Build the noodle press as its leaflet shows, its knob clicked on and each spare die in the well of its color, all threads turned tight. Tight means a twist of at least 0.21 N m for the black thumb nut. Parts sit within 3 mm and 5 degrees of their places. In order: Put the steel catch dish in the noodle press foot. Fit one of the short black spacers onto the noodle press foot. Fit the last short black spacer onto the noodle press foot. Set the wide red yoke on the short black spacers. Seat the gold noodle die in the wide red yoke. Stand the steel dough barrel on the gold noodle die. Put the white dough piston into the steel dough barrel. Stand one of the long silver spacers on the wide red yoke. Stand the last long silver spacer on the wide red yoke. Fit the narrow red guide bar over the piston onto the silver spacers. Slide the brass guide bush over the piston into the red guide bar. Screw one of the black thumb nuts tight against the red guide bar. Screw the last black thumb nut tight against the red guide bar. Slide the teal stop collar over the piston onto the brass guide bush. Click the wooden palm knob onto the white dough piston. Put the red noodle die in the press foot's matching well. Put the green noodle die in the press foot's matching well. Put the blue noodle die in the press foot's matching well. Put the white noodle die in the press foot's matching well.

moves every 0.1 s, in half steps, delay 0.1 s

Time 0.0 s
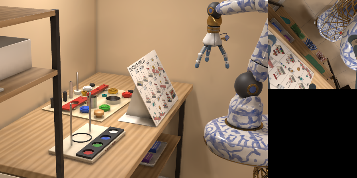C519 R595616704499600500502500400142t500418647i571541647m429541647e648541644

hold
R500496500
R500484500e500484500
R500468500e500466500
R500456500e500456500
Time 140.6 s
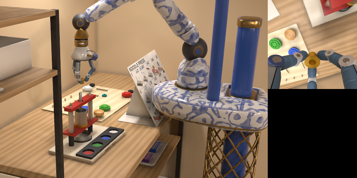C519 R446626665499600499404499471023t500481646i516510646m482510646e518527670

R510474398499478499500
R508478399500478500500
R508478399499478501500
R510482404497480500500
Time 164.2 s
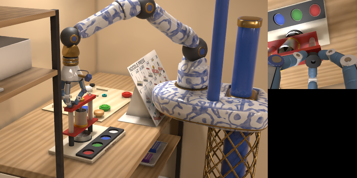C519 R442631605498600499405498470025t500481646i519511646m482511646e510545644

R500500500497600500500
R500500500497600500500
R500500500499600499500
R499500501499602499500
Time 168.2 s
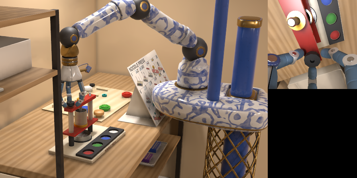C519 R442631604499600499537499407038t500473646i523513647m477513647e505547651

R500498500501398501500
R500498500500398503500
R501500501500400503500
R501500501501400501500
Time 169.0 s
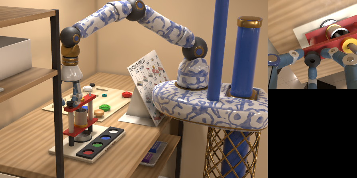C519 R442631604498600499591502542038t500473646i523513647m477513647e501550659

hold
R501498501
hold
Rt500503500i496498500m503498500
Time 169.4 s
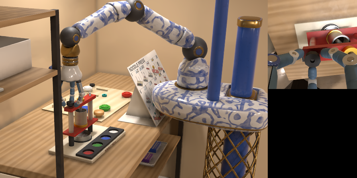C519 R442631604498600499587502549038t500473646i523513647m477513647e500550659

R500498500t500509500i491495500m508496500
Rt500505500i496498499m503498500
R500498500t500504499i493496498m506497498
Rt500507497i490494495m510494495
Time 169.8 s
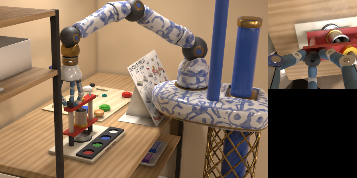C519 R442631604498600499587502549026t500479646i518510647m482510646e500550659

Rt500510495i486492493m514492493
hold
R500498500500510500500m512493494
R500498500500546500500
R500498500500584500500
R500498500499600499500
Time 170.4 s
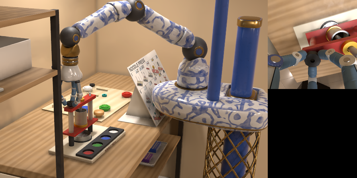C519 R442631604498600499597502526025t500479646i518510646m482510646e501549659

R500498500499602499500
R501498501499602499500
R501498501500600500500
R501498501500602500500
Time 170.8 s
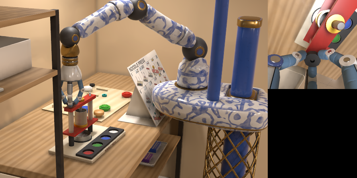C519 R442631604498600499587501451025t500479646i518510646m482510646e503548655

R500498500499604499500
R500498500499602499500
R501498501499602499500
R501498501499602499500
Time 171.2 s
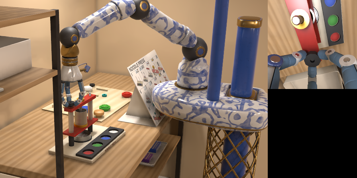C519 R442631604499600499527500404025t500479646i518510646m482510646e505547651

R501498501499602499500
R501498501499604499500
R500498500499602499500
R500498500500600497500
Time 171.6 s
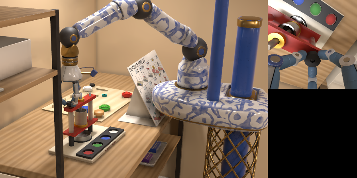C519 R442631604499600499451498413025t500479646i518510646m482510646e507546648

R501498501499602499500
R501498501499602499500
R501498499499602499500
R500498500499602499500
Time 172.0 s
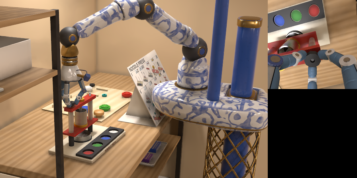C519 R442631605500600498402499482025t500479646i518510646m482510646e510545644

R500498500499602499500
R500498500500602500500
R501498499500602500500
R501498499499602499500
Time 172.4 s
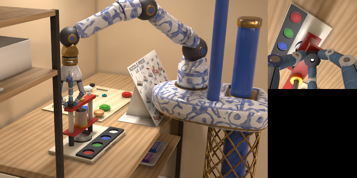C519 R442631605499600498413500549025t500479646i518510646m482510646e512545641

R500498500499602499500e514504477
R500498500499602499500
R500498500500602500500
R500498500500602500500
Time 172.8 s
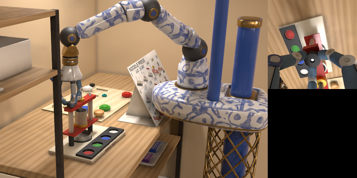C519 R442631604499600498472502596025t500479646i518510646m482510646e515546636

R500498500499604499500
R500498500499604499500
R500498500500600500500t500506498i491495496m509496496
R500498500500600500500t500502499i497499499m503499499
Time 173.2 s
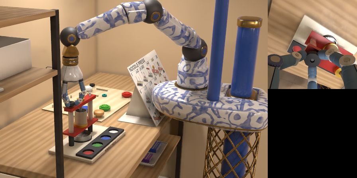C519 R442631604498600498548503587025t500479646i518510646m482510646e517547632

R499498501499592499500t500499500i501500500m499500500
R499500501500556500500t500499500i501501500m498500500
R499500501500518500500t500498500i501501500m498500500
Rt500498500i502502500m498500500
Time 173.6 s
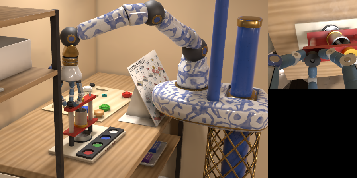C519 R442631604497600499586503551029t500477646i520510647m480512646e518549629

R501500501t500497500m498501500
Rt500499500
R501500499500490500500i502501500
R500500500501452501500t500499500i502501500m499501500
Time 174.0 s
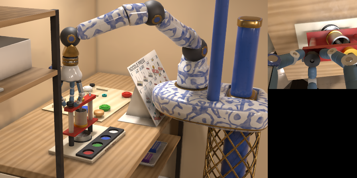C519 R442631604498600498586503551034t500475646i521512647m478512646e518549629

R500498500501416501500m499501500
R501498501501402501500i501501500m499501500
R500500500501398501500t500499500m499501500
R499500501501398501500
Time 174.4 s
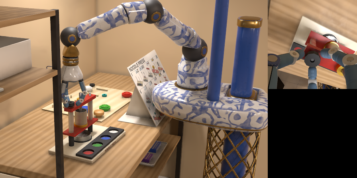C519 R442631604498600498539502592036t500474646i523513647m477513646e517547632

R500498500501398501500
R501498501501398501500
R500500500501400501500
R500500500501398501500e495498511
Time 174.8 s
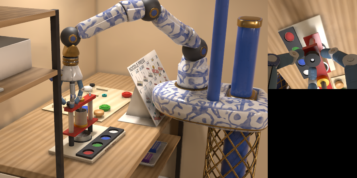C519 R442631604497600498463501593037t500473646i523513647m477514646e515545636

R500498500501396501500
R500498500501398501500
R499500501501398501500
R499500501501400501500
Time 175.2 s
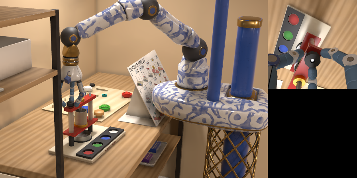C519 R442631604497600498408498539037t500473646i523513647m477514646e513545639

R500498500501398501500
R503498500501398501500
R501500501501398501500
R500500500501398501500
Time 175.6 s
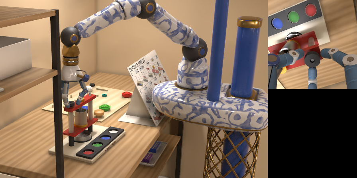C519 R442631604497600498407497463038t500473646i523513647m477514646e511544644

R500500500501398501500
R500500500501398501500
R500500500503398503500
R500498500503398503500
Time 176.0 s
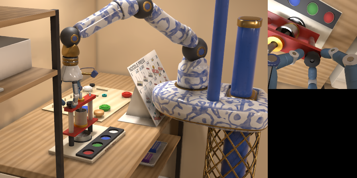C519 R442631604498600498460497408038t500473646i523513647m477514646e508545648

R500498500503398500500
R500500500503398500500
R501502501501400501500
R501500501501398501500
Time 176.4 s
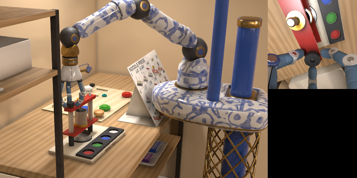C519 R442631604498600499537499407038t500473646i523513647m477514646e506546652

R500498500501398501500
R500500500501398501500
R500500500501400501500
R500500500501398501500
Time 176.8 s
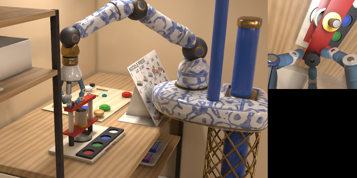C519 R442631604498600499592501460038t500473646i523513647m477514646e503548655

R500500500501400501500t500502501i497498500m502498500
R500500500501400501500t500508501i492495500m507495500
R501500501501408501500t500511500i490494500m510494500
R501498501501444501500t500503499i495498498m504498499
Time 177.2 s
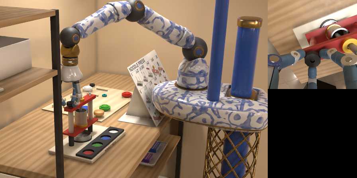C519 R442631604498600499594502535029t500477647i520511647m480511647e501550659

R500498500500482500500t500505496i492495495m507497496
Rt500508495i489493493m511494493
Rt500507497i492494496m509496496
R500498500499510501500
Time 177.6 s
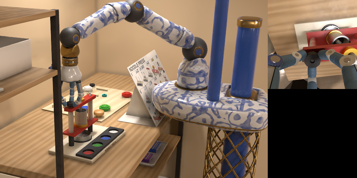C519 R442632604498600499587502549026t500479646i518511646m482510646e500551660

R500498500499548501500
R501498501499586499500i492495496
R500498500497600497500i490495496m508494496
R500498500499602499500t500507497i488495495m509493495
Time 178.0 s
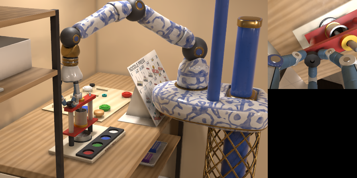C519 R442632604498600499600502507026t500479646i519509646m482511646e501549659

R500498500499604499500t500508496i487495493m510492494
R500498500499602499500t500509496i486494493m511492494
R500498500499602499500
R500498500499602499500
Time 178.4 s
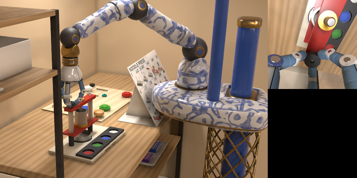C519 R442632604498600499576501435025t500479646i518509646m482510646e503547655

R500498500499602499500
R500498500499600499500
R500498500499600499500
R500498500499602499500
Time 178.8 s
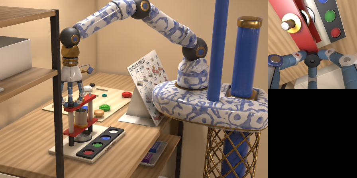C519 R442632604498600498508499400025t500479646i518509646m482510646e506546651

R500498500499604499500
R500498500497602500500
R500498500497602500500i486495494m511492494
R500498500497604497500
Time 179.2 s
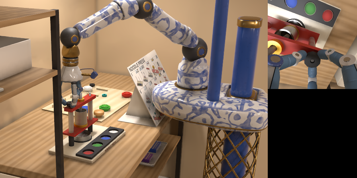C519 R442632604498600498435497424025t500479646i518509646m482510646e508545648

R500498500497602497500e514498477
R500498500499600499500
R500498500499602499500
R500498500499602499500
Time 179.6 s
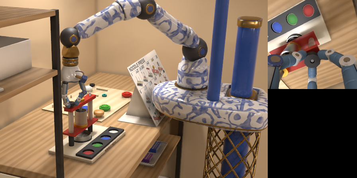C519 R442632604498600498400498492025t500479646i518510646m482510646e511545643

R501498501499602499500
R501498501499602501500
R501498501499602501500
R500498500499602499500
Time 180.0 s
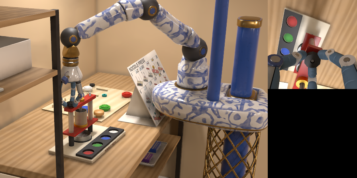C519 R442632604497600498423499564025t500479646i518510646m482510646e513545639

R500498500497604497500
R501498501499602499500
R501498501499602499500
R500498500499602499500
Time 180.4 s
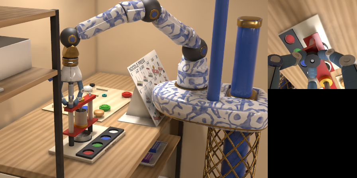C519 R442632604498600499491501600025t500479646i518510646m482510646e515546635

R501498501499602499500
R501498501500602500500t500506498i490497496m508494496
R500498500500602500500t500502499i497499499m502498499
R500498500499594499500t500499500i501500500m499500500
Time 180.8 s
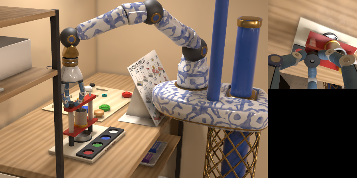C519 R442632604498600499564502577026t500479646i518510646m482510646e517548631

R500498500499554499500t500499500i501501500m499501500
R501498501500518500500t500498500i501501500m498501500
Rt500497500i502502500m498501500
R500500500m498501500
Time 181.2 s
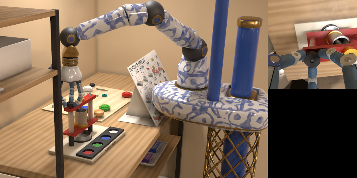C519 R442632604498600499586502550031t500476646i521511647m480512646e518549629

Ri502502500
R500500500500486500500t500499500i502502500m498501500
R501500501500448500500t500499500
R501500501501414501500t500499500
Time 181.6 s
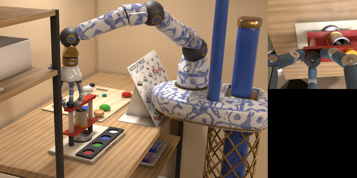C519 R442632604498600499581502559035t500475646i523513647m478513646e518549629

R500500500501400501500
R500498500501398501500
R499498501501398501500e493494513
R500500500501398501500
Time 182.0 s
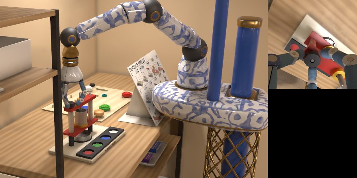C519 R442632605498600499509501600037t500474646i523513647m477513646e516547634

R501500499501396501500
R501498501500398500500
R499498501500400500500t500499501
R499500501501398501500
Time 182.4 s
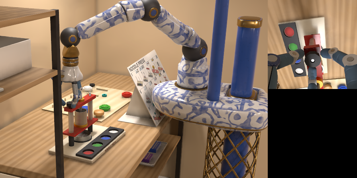C519 R442632604498600498444500583037t500474646i523513647m477513646e515546637

R500500500501398501500
R501498499501398501500
R500498500501398501500
R500500503503398500500
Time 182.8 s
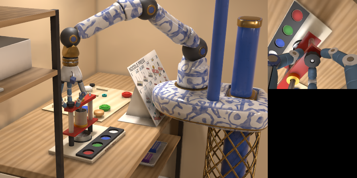C519 R442632604498600498402498519037t500473647i523513647m477513646e512545641

R500500500503398500500
R500500500501398501500
R500500500501400501500
R501498501501398501500
